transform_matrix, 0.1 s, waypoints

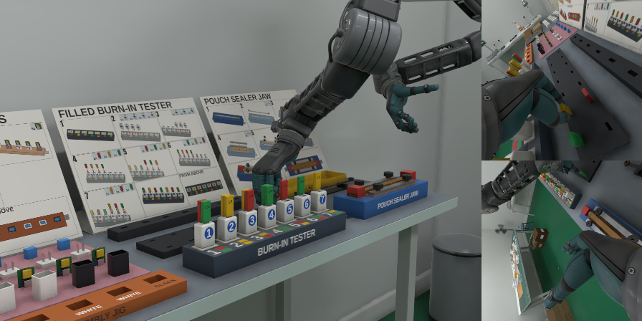R -13 -20 257, -84 54 2, 38 62 -68, 96, tips 15 -12 123, 21 106 124, 4 106 125, -13 107 122. L 288 278 50, 0 0 -100, -38 -92 0, 6, tips 16 -32 124, 16 -62 125, 6 -43 73, -10 -40 65. Base. Camera -150 1523 391, 37 -91 -18, -93 -37 0
right matrix: 0.379 0.383 -0.843 -0.013 0.567 0.624 0.538 -0.020 0.732 -0.681 0.019 0.257; gripper: 0.096; thumb: 0.015 -0.012 0.123; index: 0.021 0.106 0.124; middle: 0.004 0.106 0.125; ring: -0.013 0.107 0.122
left matrix: 0.924 -0.382 0.001 0.288 -0.382 -0.924 -0.003 0.278 0.002 0.003 -1.000 0.050; gripper: 0.006; thumb: 0.016 -0.032 0.124; index: 0.016 -0.062 0.125; middle: 0.006 -0.043 0.073; ring: -0.010 -0.040 0.065
base: 0.000 0.000 0.000

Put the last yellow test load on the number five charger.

right matrix: 0.379 0.383 -0.842 -0.013 0.567 0.624 0.538 -0.020 0.732 -0.681 0.019 0.257
left matrix: 0.925 -0.380 0.003 0.288 -0.380 -0.925 -0.003 0.278 0.004 0.002 -1.000 0.051; gripper: 0.004; thumb: 0.016 -0.033 0.124; index: 0.015 -0.061 0.126; middle: 0.006 -0.044 0.075; ring: -0.010 -0.040 0.067
